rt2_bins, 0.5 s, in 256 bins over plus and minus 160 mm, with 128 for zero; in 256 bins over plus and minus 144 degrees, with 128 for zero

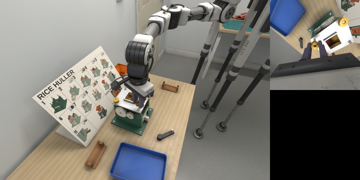R 811 373 184, 0 -1 -100, 48 -88 0, 24. Base. Camera 897 734 614, -14 -71 -69, -97 22 -2

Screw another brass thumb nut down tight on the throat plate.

0 127 128 121 128 128 129 254 128 128 128
